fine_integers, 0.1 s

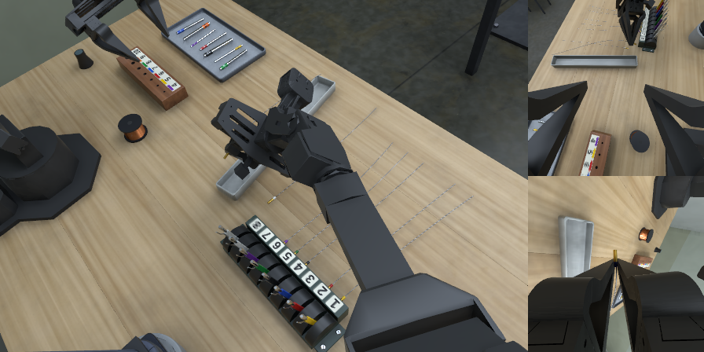R 306 153 103, -12 75 -65, -34 58 74, 2. L 320 342 216, 11 -68 -72, -99 -10 -5, 66. Camera 91 -249 632, 32 49 -81, 71 -69 -14
30642,15253,10328,-5633,27582,13054,250,31984,34235,21590,18700,-17325,8038,6600

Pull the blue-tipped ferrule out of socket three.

30510,16425,10035,-5828,27590,12754,0,31985,34223,21585,18698,-17325,8033,6600
